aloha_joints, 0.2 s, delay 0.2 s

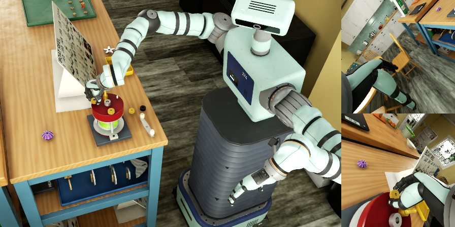R joints 109 37 -93 68 116 -118 155, 632 -152 156, 0 0 -100, 44 -90 0, 22, tips 13 22 105, 20 56 105, 6 57 105. L joints -28 84 66 123 121 -98 52, 356 449 248, 0 0 -100, -100 0 0, 81, tips 13 10 103, 18 -89 104, 3 -90 105. Torso joints 214. Base. Camera 854 865 1188, -33 -60 -73, -91 40 8
[-0.488, 1.460, 1.148, 2.145, 2.112, -1.719, 0.916, 1.00, 0.013, 0.010, 0.103, 0.018, -0.089, 0.104, 0.003, -0.090, 0.105, 1.899, 0.637, -1.630, 1.183, 2.022, -2.066, 2.713, 0.27, 0.013, 0.022, 0.105, 0.020, 0.056, 0.105, 0.006, 0.057, 0.105, 0.214, 0.000, 0.000, 0.000]

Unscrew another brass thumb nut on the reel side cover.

[-0.489, 1.460, 1.151, 2.147, 2.114, -1.720, 0.918, 1.00, 0.013, 0.010, 0.103, 0.018, -0.089, 0.104, 0.003, -0.090, 0.105, 1.791, 0.819, -1.468, 1.454, 1.699, -1.805, 2.216, 0.02, 0.015, 0.047, 0.096, 0.018, 0.044, 0.101, 0.004, 0.046, 0.100, 0.214, 0.000, 0.000, 0.000]
